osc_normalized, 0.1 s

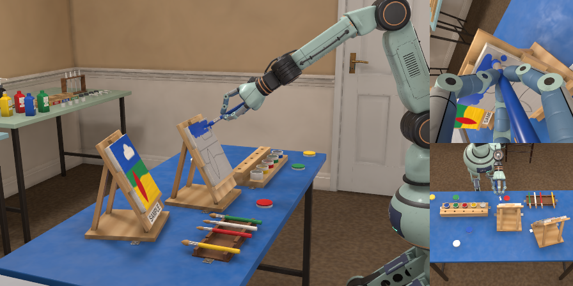R 594 3 278, 78 -19 -60, -58 15 -80, 5, tips 0 -10 144, 12 5 146, -7 6 144. Base. Camera 427 1634 608, 12 -96 -25, -99 -12 -1

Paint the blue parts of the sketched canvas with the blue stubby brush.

[-0.025, -0.012, 0.005, -0.006, 0.006, -0.011, 0.85, 0.000, 0.000, 0.000, 0.000, 0.000, 0.000, 0.000, 0.000, 0.000, 0.000, 0.000, 0.000]
